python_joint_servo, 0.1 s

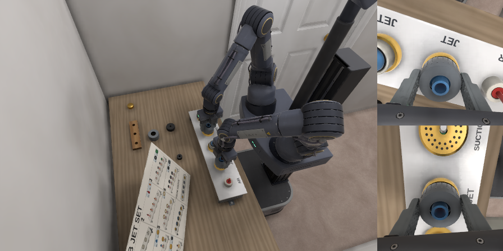R joints -48 36 -27 114 -5 42 111, 381 -59 921, 0 0 -100, -99 -13 0, 56. L joints -2 28 17 118 -37 48 -121, 380 132 919, 0 0 -100, -23 97 0, 55. Torso joints 515. Base. Camera 648 570 1812, -16 -59 -79, -97 25 0
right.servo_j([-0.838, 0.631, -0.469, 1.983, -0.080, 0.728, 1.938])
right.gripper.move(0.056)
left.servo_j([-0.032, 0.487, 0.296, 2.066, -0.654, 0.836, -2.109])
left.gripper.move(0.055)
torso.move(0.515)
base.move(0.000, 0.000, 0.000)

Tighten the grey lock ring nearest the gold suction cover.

right.servo_j([-0.940, 0.668, -0.601, 1.990, 0.060, 0.719, 2.331])
right.gripper.move(0.046)
left.servo_j([0.057, 0.501, 0.406, 2.065, -0.711, 0.871, -2.565])
left.gripper.move(0.045)
